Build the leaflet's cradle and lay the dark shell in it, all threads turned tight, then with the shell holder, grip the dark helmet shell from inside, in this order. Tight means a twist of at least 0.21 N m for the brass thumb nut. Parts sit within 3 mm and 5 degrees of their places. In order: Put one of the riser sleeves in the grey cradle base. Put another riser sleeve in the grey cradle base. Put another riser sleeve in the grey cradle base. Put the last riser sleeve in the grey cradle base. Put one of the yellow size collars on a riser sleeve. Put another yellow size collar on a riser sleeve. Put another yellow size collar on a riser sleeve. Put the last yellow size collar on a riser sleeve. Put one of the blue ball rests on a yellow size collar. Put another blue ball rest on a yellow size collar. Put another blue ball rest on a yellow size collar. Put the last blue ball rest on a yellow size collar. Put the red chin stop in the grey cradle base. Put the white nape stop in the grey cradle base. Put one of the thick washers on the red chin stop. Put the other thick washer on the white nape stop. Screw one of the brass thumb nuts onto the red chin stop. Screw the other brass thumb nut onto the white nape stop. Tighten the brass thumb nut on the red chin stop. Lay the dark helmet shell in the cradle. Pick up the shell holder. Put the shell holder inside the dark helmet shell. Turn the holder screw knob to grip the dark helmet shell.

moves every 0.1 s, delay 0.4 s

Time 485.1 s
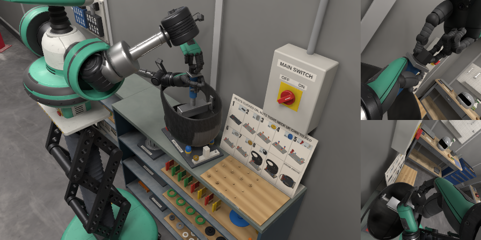C538 R515662546501600501535500406032t514523624i525569625m506570625r490543556l478542551e499592490 L520678533545505411413525457000t519440619i523434624m505467578r491476588l479464596e400674596

Rt507521494i498489497m499489496 L499499499500499500500t501498500i499510497m500500498l502501499
Rt502505499i499497499m500497499 Lt500501500i500501500m500500499l501500500
Rt500499500i500501500m500501500 Lt500502499i500498500m500499500r500499500l500499500
R498499500500501500500t500499500i500501500m500501500 Lt499503499i500497500m500499500r500498501
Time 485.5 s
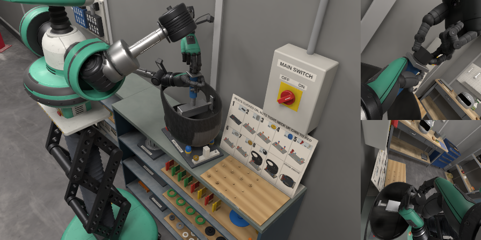C538 R515662546501600500520500402032t515523624i524569625m506570625r490543556l478542551e499592492 L520678533545505411413525458000t519440619i523434624m505467578r491476588l479464596e400674596

Rt500498500i500501500m500501500 Lt499504500i500498500m500498501l501499500
Rt500498500i500502500m500502500 Lt499506501i500498500m500497501r499497502l501497501
Rt500494500i500506500m500506500r500499502l500499501 Lt497521505i500492501m500486524r498484518l499483508
Rt500489500i499513499m500513499r500497503l500499503 Lt496532506i499485501m500467539r498471524l498472512
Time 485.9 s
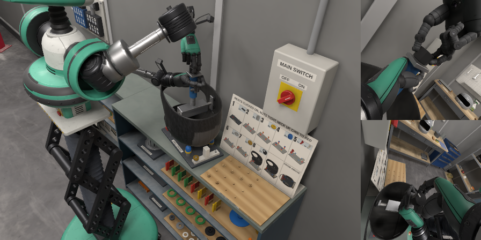C538 R515662546501600500519500402035t515521624i525571626m506572625r490543556l478542551e499592492 L520677533545503411413525457000t520440617i523431625m505467579r491475587l478464596e400674596

R499499499t500489500i499513499r500498506l500499503 Lt496535505i499478500m499452539r496464524l495466511
Ri499507500m500506500r500499504l501499505 Lt497532502i498474498m499465520r496464516l498470505
Lt498526501i497476497m500474508r499467509l497478501
Rr500500502l500500503 Lt499517500i499491499m500484502r501480504l500483498
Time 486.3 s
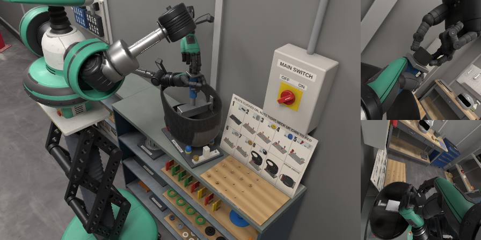C538 R515662547501600500519500402044t515517624i525576626m506577626r490542557l478541552e498592492 L520677533545504411413525457000t519453620i523424625m506460593r491465599l475454602e400675596

Rr500500502l500500502 L500500500501500500500t500509500i500504501r501485501l500489498
Rr500500502 Li501509502m500496500
R500497500r500500502 L498500502i500508501m500501500
R500490500r500500502l501500501 L492500511i500506500m500503500r500498500
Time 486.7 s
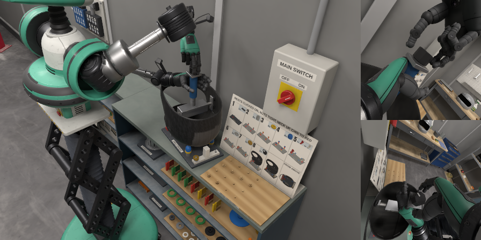C538 R515662546501600500519500402062t514508624i524586625m506586625r490540562l479540557e498592492 L520677532546504411413525457073t515492624i521393623m504415625r487420621l472416610e400675596

R500483500r500500502e496492499 L487499520i500505500m500502500
R499480500l500499501e492486499 L484499525i500504500
R497478499l500499501e490482499 L483498526i500504500
R493475495e491482494 L482495527e481491520
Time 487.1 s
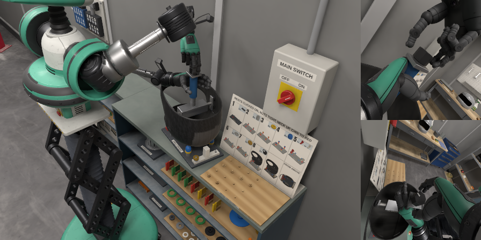C538 R515661546501600500519500402062t514508624i524586625m506585625r490540564l478540558e498591492 L519678533545505411413526457077t515497624i521403625m504408625r487410621l472408608e398674598

R489472490e488478490 L481491528
R483472485e486476485 L480486529
R478470482e482472482 L479479530
R476470480e482474480 L478475531
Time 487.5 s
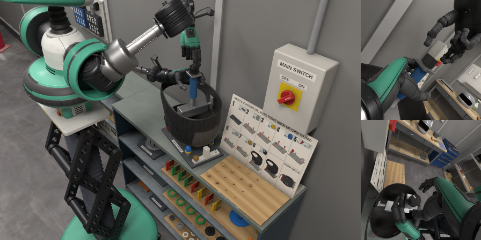C538 R514653546501600500519500402062t514508624i524586625m506585625r490540566l479539560e495585490 L512677543546505411413526457073t515497624i521409625m504410625r487409621l472408608e391671606

R476470480e485480479 L478474531
R476471480e488485478 L479473531
R479475482 L482476527
R488485489 L490485516
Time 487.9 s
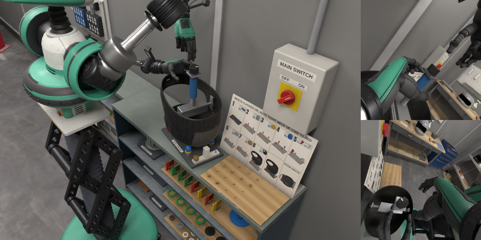C538 R507641540501600501519501402062t514508624i524586625m506585625r490540566l479539560e488574483 L504671556546506411413525457073t515497624i521409625m504410625r487409621l472408608e381663615

hold
hold
hold
L500500500
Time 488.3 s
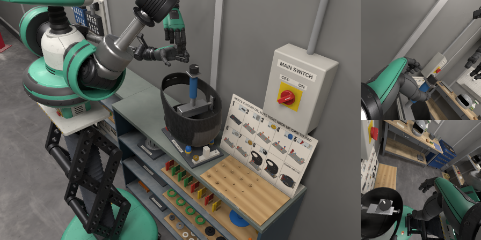C538 R498630532501600501519501402062t514508624i524586625m506585625r490540566l479539560e484569475 L496661568546506411413526457073t515497624i521409625m504410625r487409621l472408608e373653622

hold
hold
hold
hold
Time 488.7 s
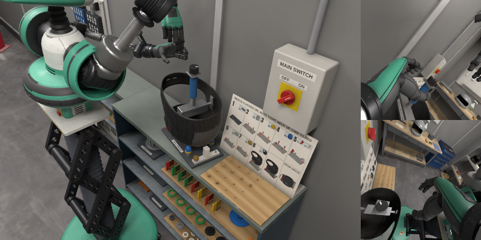C538 R498630532501600500519500402062t514508624i524586625m506585625r490540566l479539560e484569475 L496661568545506411413525458073t515497624i521409625m504410625r487409621l472408608e374653622

hold
hold
hold
hold
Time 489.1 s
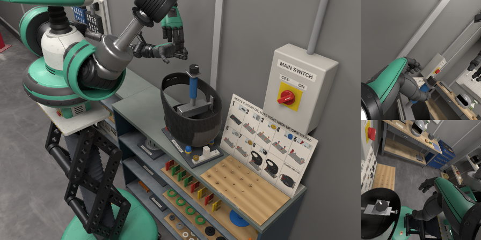C538 R498630532501600500519500402062t514508624i524586625m506585625r490540566l479539560e484569475 L496661568545506411413526458073t515497624i521409625m504410625r487409621l472408608e373653622

hold
hold
hold
hold
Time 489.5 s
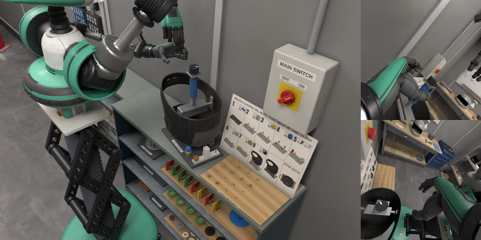C538 R498630532501600500519500402062t514508624i524586625m506585625r490540566l479539560e484569475 L496661568545505411413525458073t515497624i521409625m504410625r487409621l472408608e373653622

hold
hold
hold
hold
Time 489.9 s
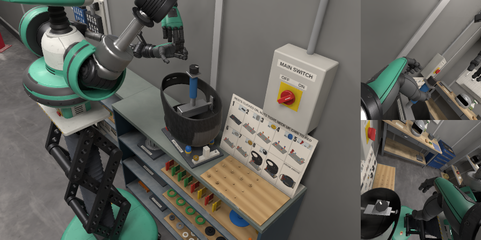C538 R498630532501600500519500402062t514508624i524586625m506585625r490540566l479539560e484569475 L496661568545506411413525458073t515497624i521409625m504410625r487409621l472408608e373653622

done
